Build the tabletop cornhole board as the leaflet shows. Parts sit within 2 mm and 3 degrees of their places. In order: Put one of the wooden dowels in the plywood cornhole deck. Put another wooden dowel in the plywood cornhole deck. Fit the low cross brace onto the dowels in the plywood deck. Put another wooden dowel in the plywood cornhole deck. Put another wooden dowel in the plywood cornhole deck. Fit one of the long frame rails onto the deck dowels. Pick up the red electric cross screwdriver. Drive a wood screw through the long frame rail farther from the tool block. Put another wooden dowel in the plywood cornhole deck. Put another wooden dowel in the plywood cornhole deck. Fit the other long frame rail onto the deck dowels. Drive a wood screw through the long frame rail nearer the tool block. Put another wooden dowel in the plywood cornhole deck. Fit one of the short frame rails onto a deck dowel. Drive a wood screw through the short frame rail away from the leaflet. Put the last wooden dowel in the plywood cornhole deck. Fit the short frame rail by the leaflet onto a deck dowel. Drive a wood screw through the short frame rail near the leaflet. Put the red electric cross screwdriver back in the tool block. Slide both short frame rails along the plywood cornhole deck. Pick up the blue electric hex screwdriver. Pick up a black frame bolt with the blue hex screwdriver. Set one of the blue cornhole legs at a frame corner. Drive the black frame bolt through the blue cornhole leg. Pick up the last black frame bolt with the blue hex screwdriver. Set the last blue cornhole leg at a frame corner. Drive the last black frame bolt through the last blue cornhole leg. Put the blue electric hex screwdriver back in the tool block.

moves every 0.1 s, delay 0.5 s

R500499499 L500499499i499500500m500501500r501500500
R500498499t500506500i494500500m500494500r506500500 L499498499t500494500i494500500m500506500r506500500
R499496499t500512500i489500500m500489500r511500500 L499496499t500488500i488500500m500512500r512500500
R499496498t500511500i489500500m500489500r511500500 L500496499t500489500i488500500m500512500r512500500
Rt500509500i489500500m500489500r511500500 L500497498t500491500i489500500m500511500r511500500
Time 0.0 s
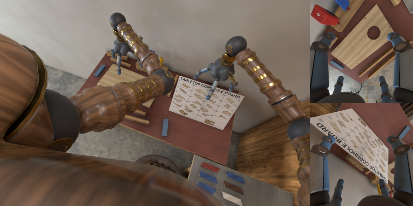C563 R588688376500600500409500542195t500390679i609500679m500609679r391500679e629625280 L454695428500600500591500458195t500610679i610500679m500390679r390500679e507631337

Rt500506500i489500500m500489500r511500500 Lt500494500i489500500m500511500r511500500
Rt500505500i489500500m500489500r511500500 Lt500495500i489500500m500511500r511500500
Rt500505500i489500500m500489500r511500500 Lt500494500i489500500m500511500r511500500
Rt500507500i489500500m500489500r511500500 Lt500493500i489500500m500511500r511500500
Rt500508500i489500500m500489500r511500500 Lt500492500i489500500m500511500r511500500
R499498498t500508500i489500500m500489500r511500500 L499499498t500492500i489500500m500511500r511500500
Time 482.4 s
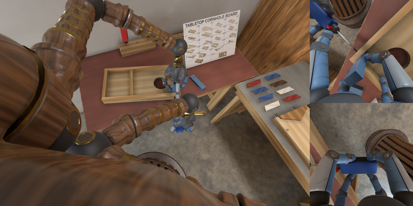C563 R536709319499600501433500426054t500463677i536498677m498537677r463502677e460594261 L533701374503597476400502495027t500524677i616500677m500477677r384500677e444576381

Rt497525487e503497502 Le502500499
R501500499t497525487e504496502 Le503500499
Rt497525487e504495502 Le503499498
Rt497525487e505494502 Le504498498
Rt497525487e505493502 L500502499e505498497
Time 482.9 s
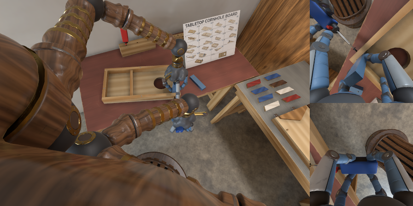C563 R536710319499600501433500426054t500463677i536498677m498537677r463502677e461595261 L533702374503597476400502495027t500524677i616500677m500477677r384500677e444576381

Rt497525487e506492502 Le505497497
Rt497525487e506492502 Le505497497
Rt497525487e506492502 L500502498e505497497
Rt497525487e506493501 Le505497496
Rt497525487e506492501 Le505497496
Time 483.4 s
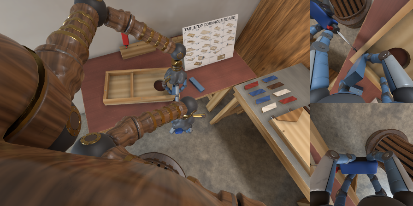C563 R536718319499600501433500426054t500463677i536498677m498537677r463502677e463599262 L533710374503597476400502495027t500524677i616500677m500477677r384500677e446582380

Rt497525487e506492502 Le505498496
Rt497525487e506493502 Le505498496
Rt497525487e505493502 Lm501536476e504498496
R500498499t497525487e504494502 L500501498e504499496
Rt497525487e504496501 Le503500497
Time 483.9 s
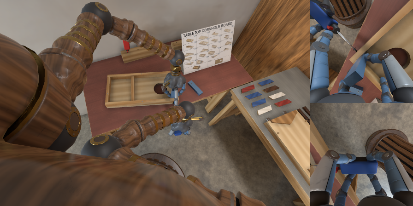C563 R536731319499600501433500426054t500463677i536498677m498537677r463502677e466607262 L533723374503597476400502495027t500524677i616500677m500477677r384500677e449591378

R500498498t497525487
Rt497525487
Rt497525487
Rt497525487
Rt497525487
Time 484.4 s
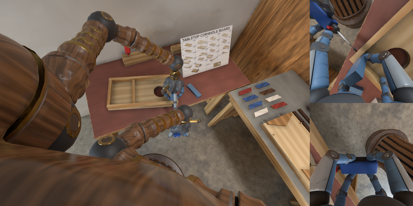C563 R536738319499600501433500426054t500463677i536498677m498537677r463502677e468611262 L532730374503597476400502495027t500524677i616500677m501477677r384500677e451596377

Rt497525487
Rt497525487
Rt497525487
Rt497525487 L500501498
Rt497525487 L500501497
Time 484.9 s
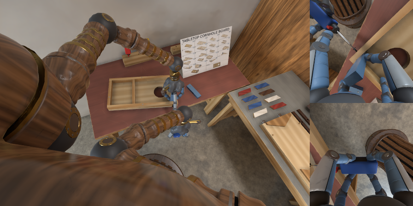C563 R536739319499600501433501426054t500463677i536498677m498537677r463502677e468612262 L532731374503597476400502495027t500524677i616500677m501477677r384500677e451597377

Rt497525487
Rt497525487 L500504497m499536476
Rt497525487 L500506497
Rt497525487 L500509497
Rt497525487 L500513497
Rt497525487 L500514497
Rt497525487
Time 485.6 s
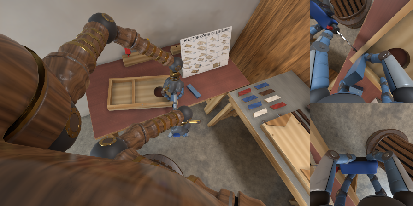C563 R536739319499600501433501426054t500463677i536498677m498537677r463502677e468612262 L532731374503597476400502495027t500524677i616500677m502477677r384500677e451597376

Rt497525487
Rt497525487
Rt497525487
R501498500t497525487
Rt497525487e501492508
